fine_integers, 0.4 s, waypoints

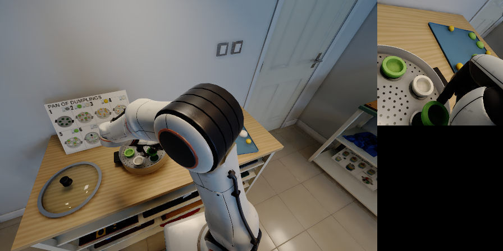R 524 182 107, 0 0 -100, 56 -83 0, 29, tips 21 31 176, 21 101 178, 9 62 97, -14 58 86, -30 57 78. Base. Camera 20 134 748, 69 -21 -70, -29 -96 0
52447,18227,10735,30031,9197,-14,2867,2129,3112,17584,2141,10051,17750,875,6168,9711,-1420,5835,8599,-3023,5679,7827,0,0,0

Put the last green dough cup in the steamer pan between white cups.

52447,18085,7707,30045,9204,-21,2528,2096,3260,17568,2144,9864,17732,869,6174,9708,-1472,5811,8611,-2952,5672,7833,21,-20,0
